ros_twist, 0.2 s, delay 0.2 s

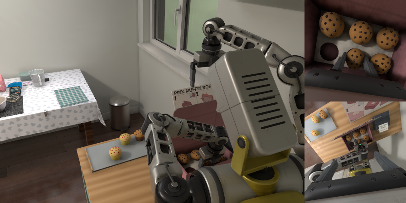R 440 -36 1327, 0 0 -100, 0 -100 0, 110. L 413 -68 923, 27 5 -96, 18 -98 0, 50. Base. Camera -343 373 1711, 85 -21 -48, -23 -97 0

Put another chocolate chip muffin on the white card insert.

right_twist: {linear: {x: 0.000, y: 0.000, z: 0.000}, angular: {x: 0.00, y: 0.00, z: 0.00}}
right_gripper: {position: 0.110}
left_twist: {linear: {x: 0.005, y: -0.004, z: -0.003}, angular: {x: 0.00, y: 0.00, z: 0.04}}
left_gripper: {position: 0.063}
cmd_vel: {linear: {x: 0.000, y: 0.000}, angular: {z: 0.00}}
